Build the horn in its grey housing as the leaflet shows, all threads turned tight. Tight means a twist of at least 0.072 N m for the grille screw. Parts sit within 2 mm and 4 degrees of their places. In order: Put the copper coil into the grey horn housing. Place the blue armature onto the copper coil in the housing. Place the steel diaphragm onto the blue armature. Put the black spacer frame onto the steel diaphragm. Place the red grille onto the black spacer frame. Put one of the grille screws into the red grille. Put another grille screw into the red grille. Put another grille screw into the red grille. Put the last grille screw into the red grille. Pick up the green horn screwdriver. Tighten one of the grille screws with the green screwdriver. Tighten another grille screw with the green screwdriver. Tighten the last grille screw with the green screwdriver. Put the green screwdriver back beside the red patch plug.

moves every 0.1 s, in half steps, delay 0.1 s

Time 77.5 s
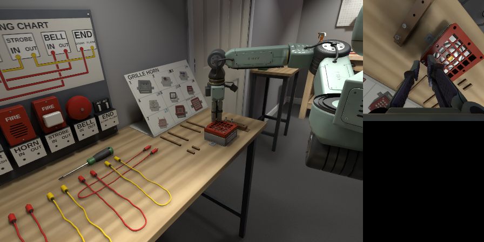C526 R535593453500600503498503400017e620531419

R503476501500476500500
R510474503499442498500
R517480506499408498500
R526490511497390499500e520540507
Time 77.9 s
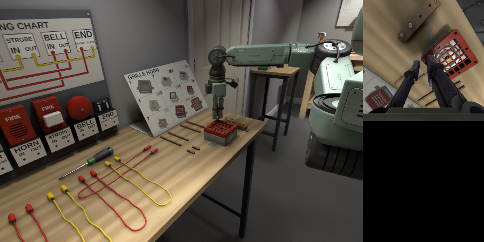C526 R537588453500600503526502403017e621533419

R535498516499386496500
R539502517499384496500
R539500517499386498500
R538500515497388499500
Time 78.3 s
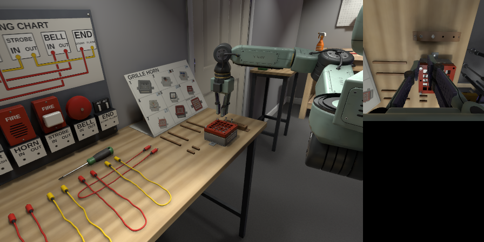C526 R544588456500600501588500452017e626541420

R539500517499388498500
R538502515499386498500e522506489
R536504514500386500500e521502487
R533510513500392500500e521502487
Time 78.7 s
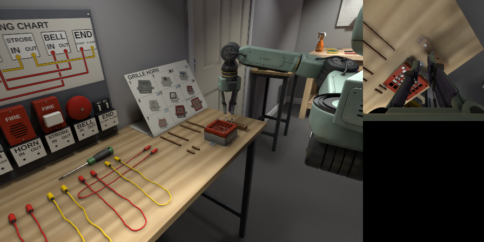C526 R552588459500600500596499529017e631543418

R526518511500406500500e517498489
R518526508499442498500e512502493
R512528504499476498500e507508497
R505522502
